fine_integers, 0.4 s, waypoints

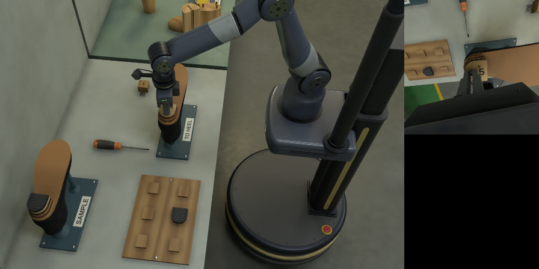R 511 185 1038, 0 0 -100, 18 -98 0, 8. Base. Camera 291 1036 2067, 7 -60 -80, -99 -13 0
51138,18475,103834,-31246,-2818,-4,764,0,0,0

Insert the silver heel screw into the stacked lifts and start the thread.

51138,18475,103634,-31376,325,-17,49,10,-53,-1
